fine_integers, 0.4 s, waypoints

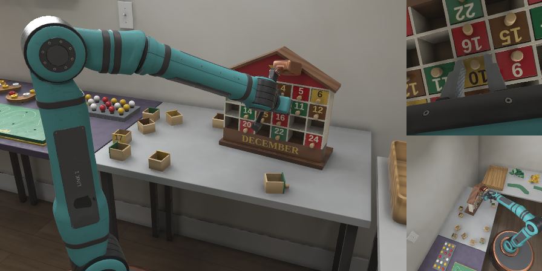R 666 -255 187, 86 4 -50, -5 100 0, 30. Base. Camera -515 -684 671, 77 47 -43, 52 -85 1
66603,-25511,18667,-497,20945,281,2964,0,0,0

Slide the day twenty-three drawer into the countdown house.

63296,-23916,20386,-1085,21318,625,2964,-8,-20,-1
